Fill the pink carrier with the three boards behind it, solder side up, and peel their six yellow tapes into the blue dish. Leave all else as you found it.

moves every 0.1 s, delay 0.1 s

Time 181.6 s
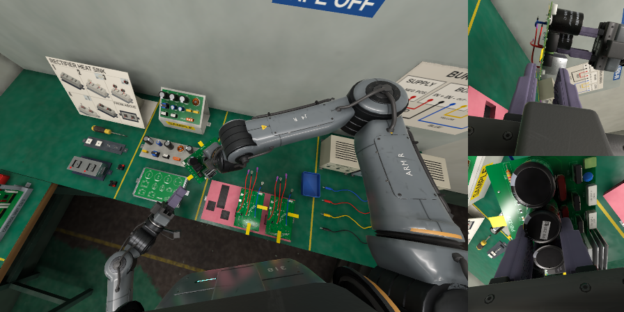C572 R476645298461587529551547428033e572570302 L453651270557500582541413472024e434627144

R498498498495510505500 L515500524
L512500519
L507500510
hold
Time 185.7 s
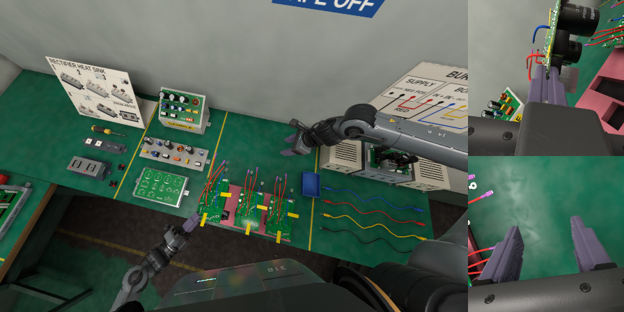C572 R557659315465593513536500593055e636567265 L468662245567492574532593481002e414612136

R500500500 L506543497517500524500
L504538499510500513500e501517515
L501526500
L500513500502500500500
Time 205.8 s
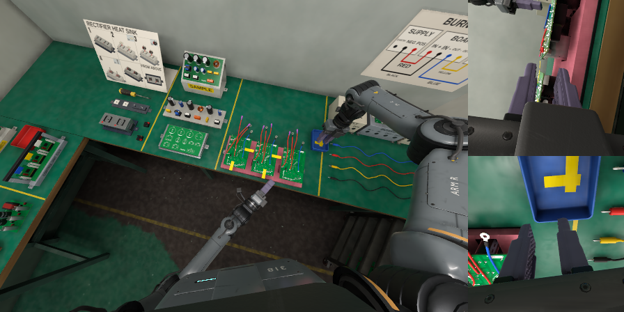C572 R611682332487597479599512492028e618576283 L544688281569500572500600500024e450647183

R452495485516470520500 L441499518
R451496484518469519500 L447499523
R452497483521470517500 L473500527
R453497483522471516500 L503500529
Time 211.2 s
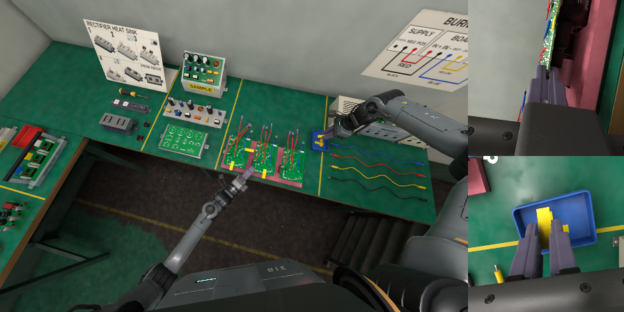C572 R618682340481598504524500597014e629573273 L525688299569500572500600500002e441648192

R503532501
R500518500
hold
R500500500
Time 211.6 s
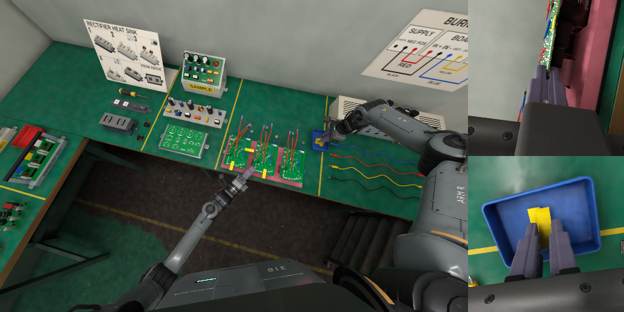C572 R621695341483599504523500597014e623581278 L525688299569500572500600500002e441648192

hold
R500500500500500500514
R500500500
hold
hold
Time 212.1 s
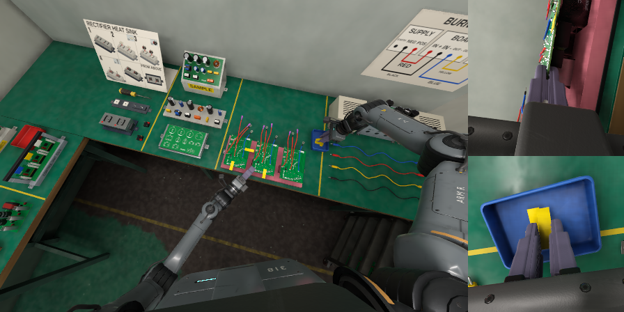C572 R621695341483599504524500597014e623581278 L525688299569500572500600500002e441648192

hold
hold
R500497500
R498483499500501500500
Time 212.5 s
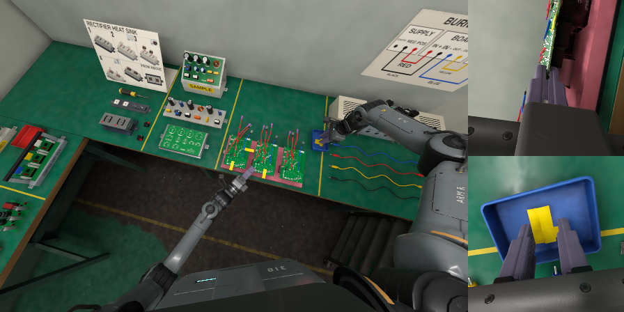C572 R621695341483599504524500597028e623581278 L525688299569500572500600500002e441648192

R494468496500503500500
R479465487498511500500e521476481
R462471476497520499500e522481478
R451483469497525498500e517488480
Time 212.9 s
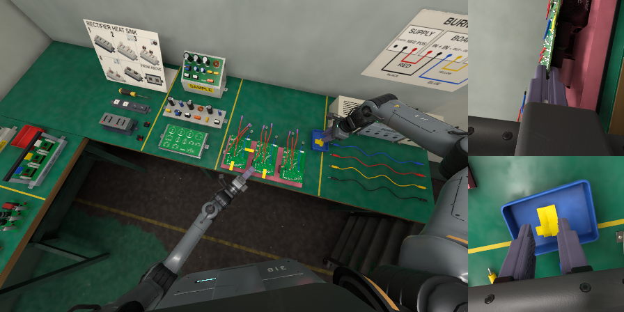C572 R617684338484599505531500595028e630574272 L525688299569500572500600500002e441648192

R447493466497528498500e510497487
R445497466497529499500
R444498465497529499500
R445498465497529499500
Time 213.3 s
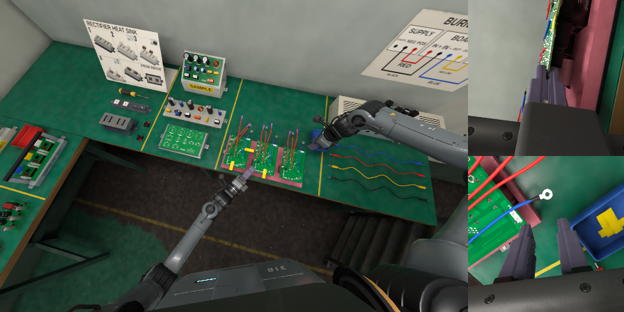C572 R594679324489599506567502575028e635571266 L525688299569500572500600500002e441648192

R445498466498529499500
R445499466499530499500
R446498466499530499500e477508525
R446498465499530499500e469508531
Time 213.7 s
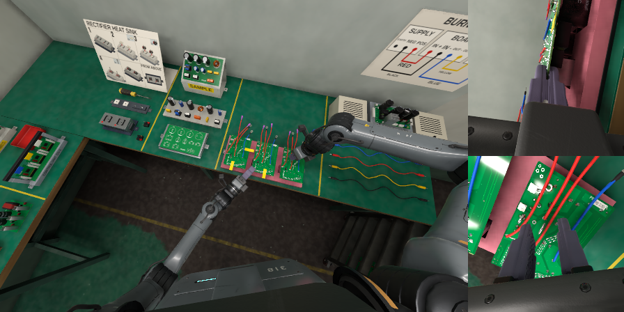C572 R570678309495600508592502539028e631575271 L525688299569500572500600500002e441648192

R446498466499530499500
R446499465500529499500
R449502468500527499500e445510536
R466517479500519499500e455510525
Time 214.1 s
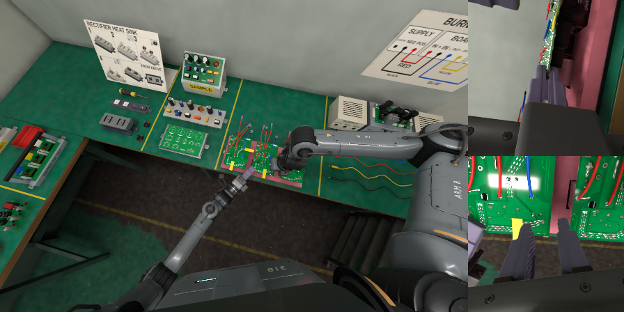C572 R546678293500600508600501495028e614581285 L525688299569500572500600500002e441648192

R485530490500510499500e475517509
R496531496500504500500e490518500
R499523499
R501512500
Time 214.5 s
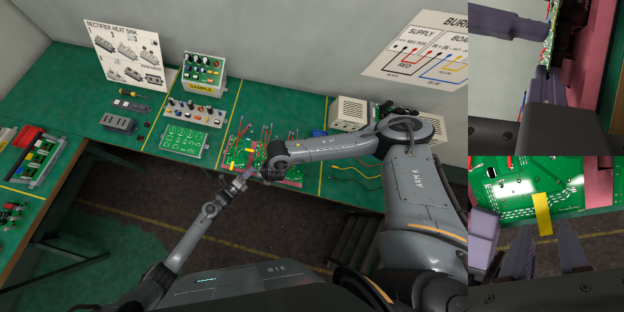C572 R537688287502600509597500477028e601587291 L525688299569500572500600500002e441648192

hold
hold
hold
R500500501500500500472
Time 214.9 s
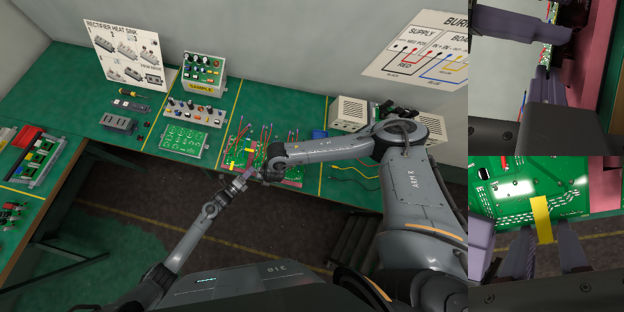C572 R537691287502600509597500477028e601588291 L525688299569500573500600500002e441648192

hold
R500500500
hold
hold
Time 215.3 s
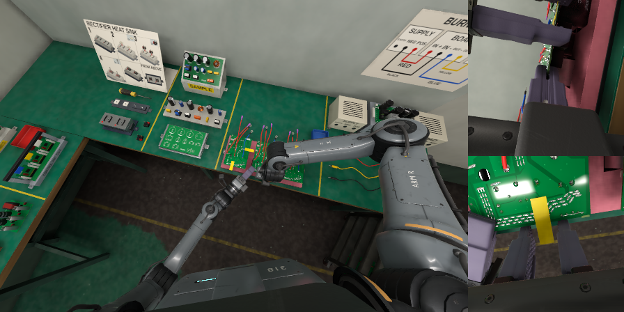C572 R537691287502600509597500477028e601588291 L525688299569500572500600500002e441648192

hold
hold
hold
R500498500496500501500
R500496499488500503500
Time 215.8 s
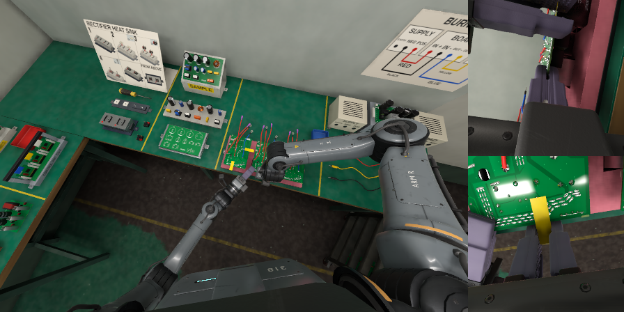C572 R537691287502600509597500477014e601588291 L525688299569500572500600500002e441648192

R500493499483500504500
R500491499482500505500
R499491500486500504500
hold
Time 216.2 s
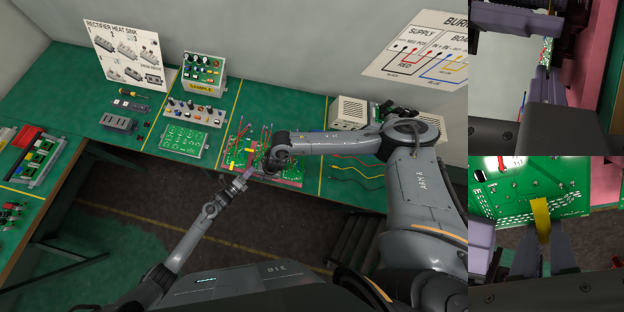C572 R537689286496599485597500477014e604586290 L525688298569500572501600499002e441648192

R499496500
hold
hold
hold
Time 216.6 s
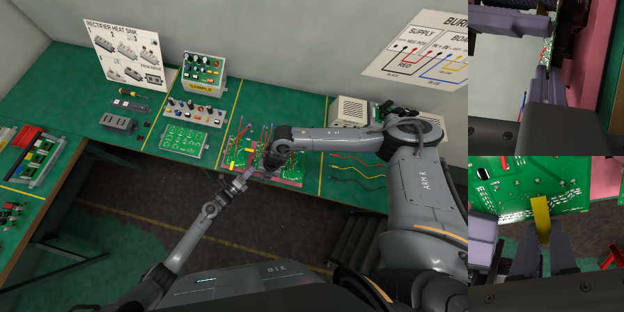C572 R536687286495598480597500477014e604585290 L525688298569500572500600500002e441648192

hold
hold
R501502500
hold
hold
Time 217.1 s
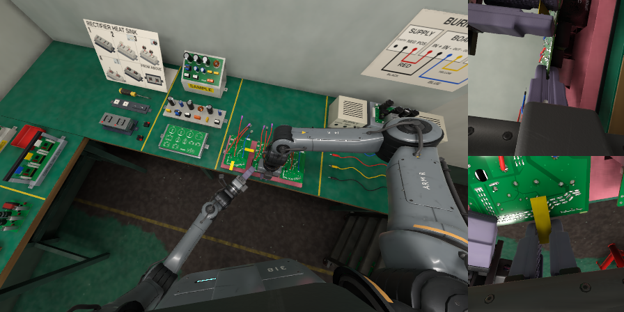C572 R537687286495598480597500477014e604586290 L525688298569500572500600500002e441648192

hold
R509486506
R521474513
R537476523499500500500
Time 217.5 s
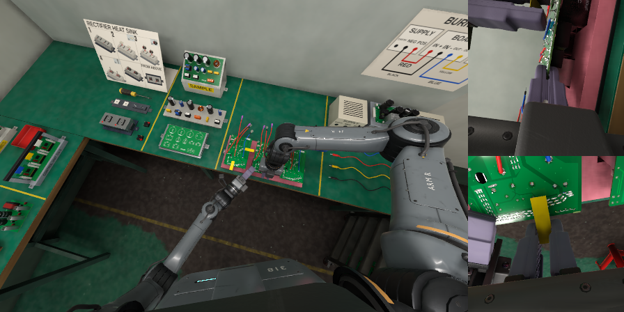C572 R539683288495598480597500477014e606584289 L525688299569500572500600500002e441648192

R548485530
R554493534499500500500e526484484
R556498534499500500500e520486487
R556500535499500500500
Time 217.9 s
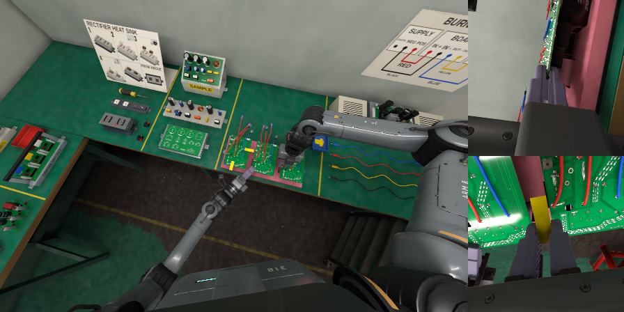C572 R560678301495598479597500477014e618576283 L525688299569500572500600500002e441648192

R556500535499500500500
R556500534499500500500
R556500534
R555500534499500499500
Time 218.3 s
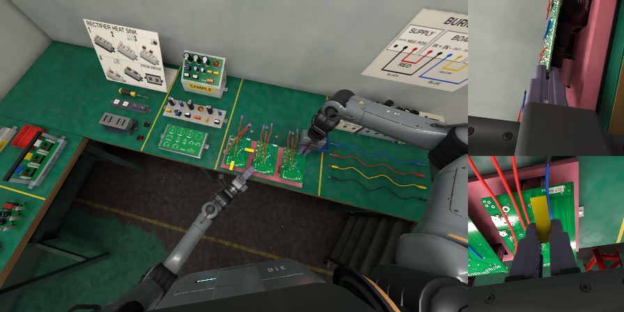C572 R585678317494597477597500477014e623573280 L525688299569500572500600500002e441648192

R555501534
R554504534499500500500e478502516
R552509531e468506525
R539523526e459521524
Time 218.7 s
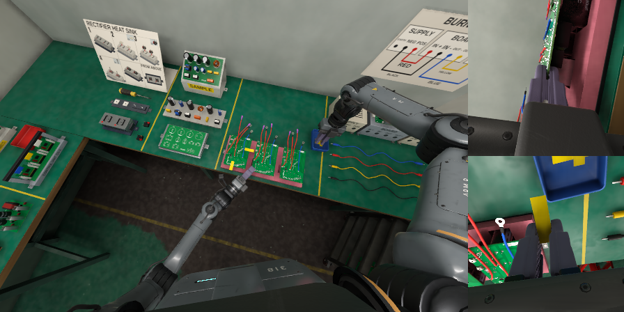C572 R609679331493597475597501476014e618574284 L525688299569500572500600500002e441648192

R525537516e455539519
R511538507e460542510
R502530503e472532503
R500517501e486517500
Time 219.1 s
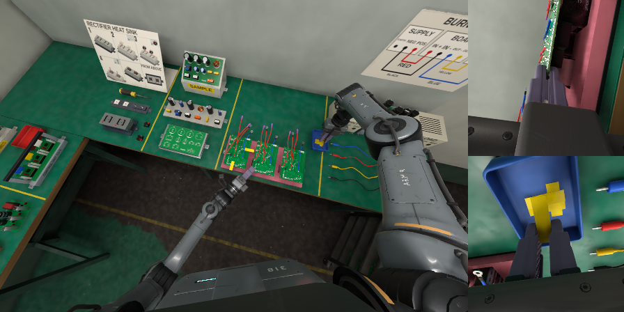C572 R619692338494597475597500477014e599587292 L525688299569500572500600500002e441648192

R500506500e496506500
Re500501500
R500501500
hold
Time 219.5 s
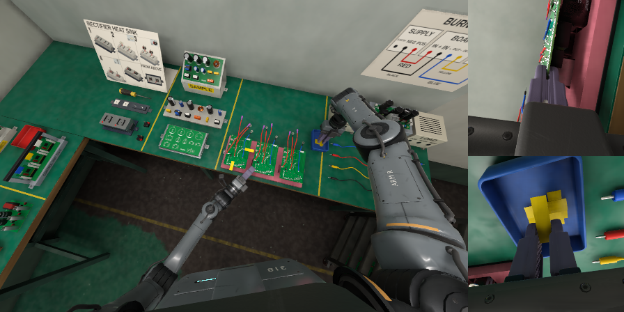C572 R619695338494597475597500477014e596592292 L525688299569500572500600500002e441648192

hold
R500500500500500500514 L500500500500500500522
hold
hold
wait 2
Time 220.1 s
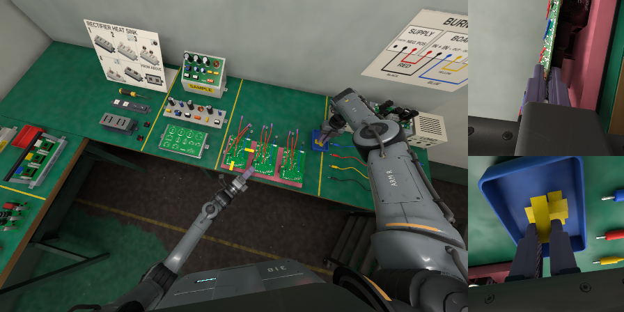C572 R619696338494597475597500477014e595592292 L525688299569500572500600500014e441648192

hold
R500497500 L498500498
R499484500500499500500 L488500488
R494471498500498502500 L476500477
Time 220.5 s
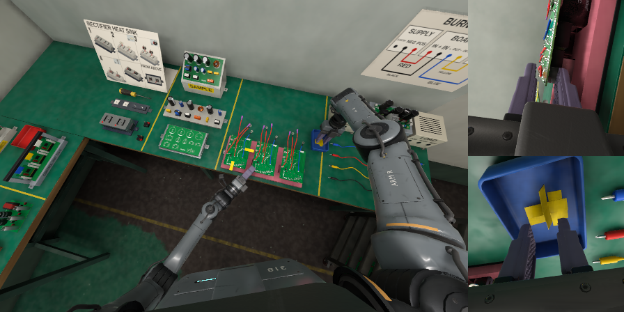C572 R619695338494597475597500477028e596592292 L525688298569500572500600500024e441648192

R479469495503492507500 L464501476
R465471494505485511500e547470478 L455500481
R453477494508480513500e540481477 L447499493e469492486
R441488492511476516500e532491477 L441500507
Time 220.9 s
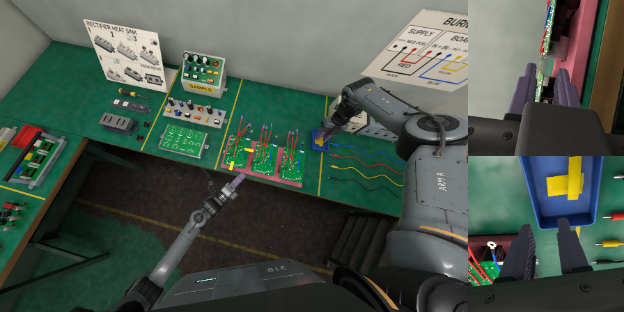C572 R611682336488597478599509489028e613577287 L510688289569500572500600500024e429645182

R435495490513474518500e525498479 L441500518
R434498489515473517500 L445500524
R434498489517473516500 L469499527
R434498489517474516500 L500500529
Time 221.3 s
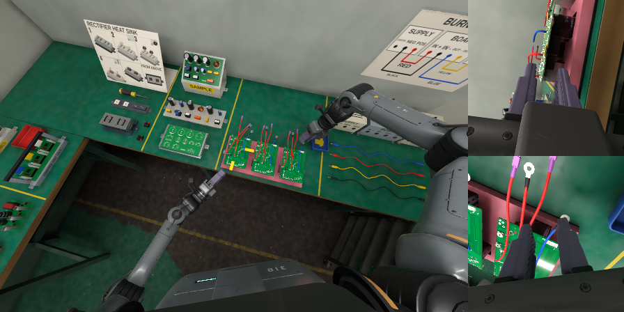C572 R584679332472595490590530531028e624576278 L485688295569500572500600500024e417643184

R436497489519474515500 L520500527
R437497489521475513500 L522500523
R434497488522476512500 L514500514
R433498488523476512500 L505500505
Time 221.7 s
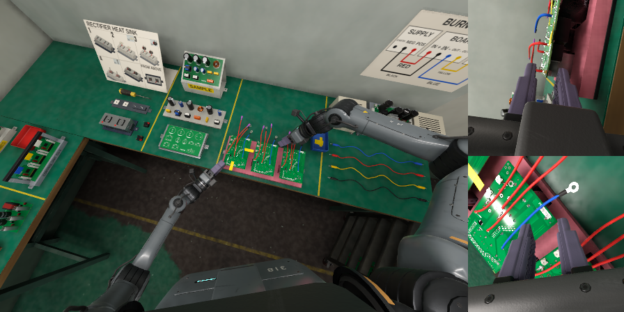C572 R556677328454589502563531571028e627578274 L488688307569500572500600500024e420645194

R434499488524477511500e491510507
R437500488524479509500e488512509
R453511491519484506500 L500500500
R476528494510492504500
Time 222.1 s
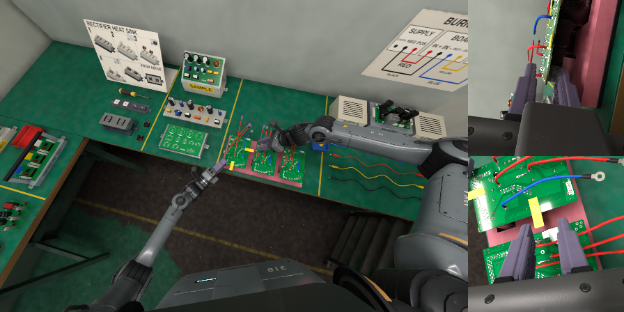C572 R528675323439578514531508595028e624582276 L490688308569500572500600500024e421645195

R492533497503497502500
R498528498
R500517499500500500500
R500507500
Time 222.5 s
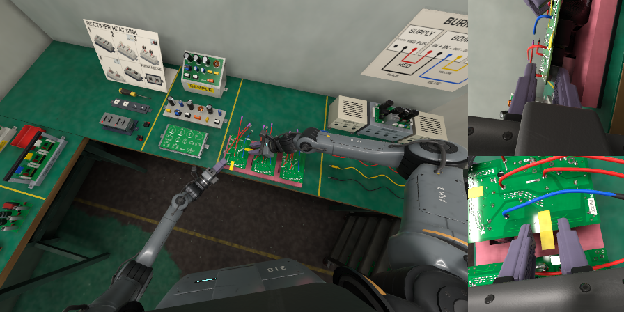C572 R521686322435574516523500597028e619590278 L490688308569500572500600500024e421645195

R500502500
hold
R500500499500500500472 L500500500500500500476
hold
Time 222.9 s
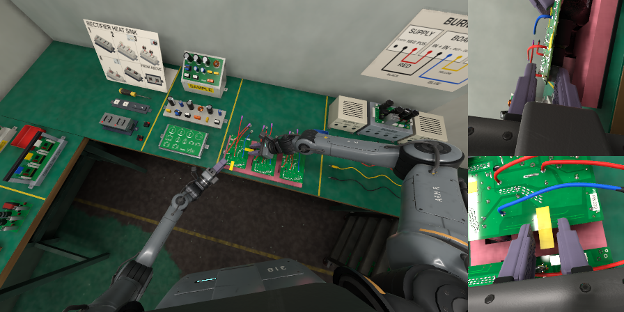C572 R521688322435574516523500597028e618591278 L490688308569500572500600500024e421645195

hold
hold
hold
hold
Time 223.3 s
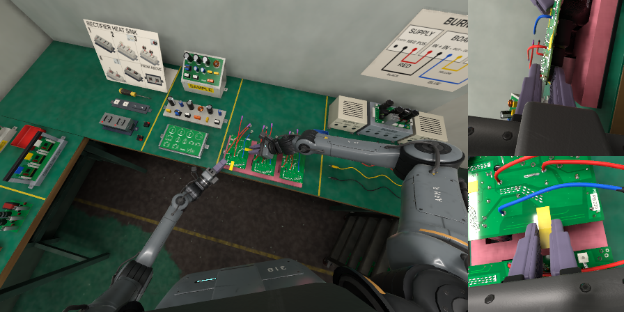C572 R521688322435574516523500597014e618591278 L490688308569500572500600500007e421645195

hold
R500499500499500495500
R500498500497500487500
R499496501495500483500
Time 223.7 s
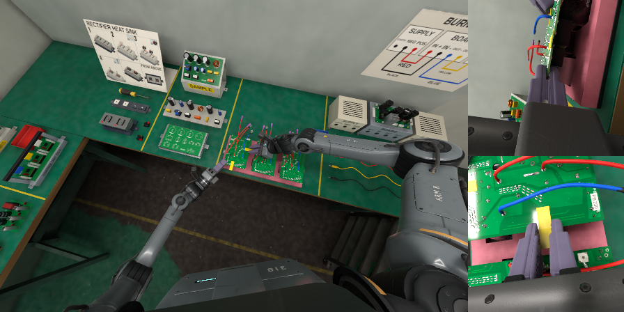C572 R521688322440578515524500597014e618591279 L490688308569500572500600500002e421645195

R499494501495500482500
R500494501497500487500
R500496501499500495500
hold
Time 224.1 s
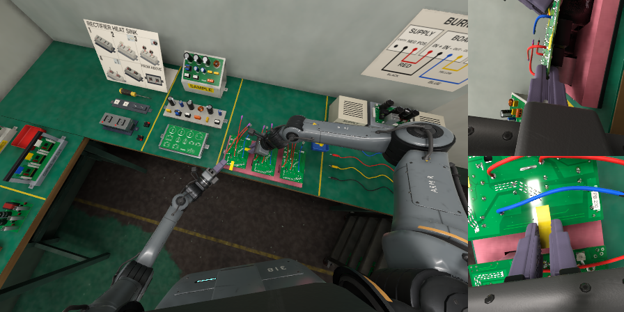C572 R521686322459591510524500597014e609586287 L490688308569499573501600500002e422645195

R500498500 L500501500
hold
hold
hold
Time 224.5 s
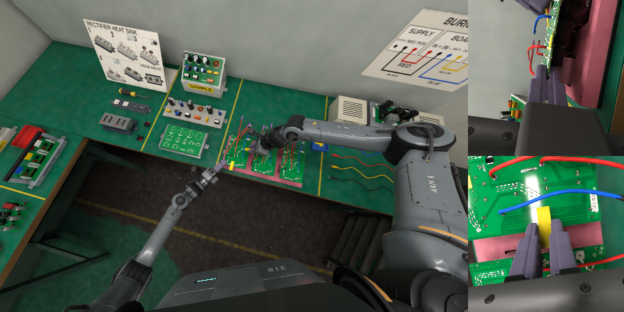C572 R521686322459590510524500597014e609585287 L490688308569500572500600500002e421645196

hold
hold
hold
R499499500
